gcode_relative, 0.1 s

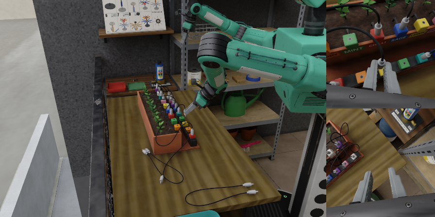R 589 -524 1203, 29 -11 -95, -21 -98 5, 30. L 551 -46 959, 66 -9 -75, -13 -99 0, 12. Base. Camera 535 1141 1569, 10 -89 -45, -99 -10 -2

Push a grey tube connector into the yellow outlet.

T2 G91 G1 X0.3 Y-1.9 Z-7.8 A-0.2 B-0.5 C-1.1 S0.0
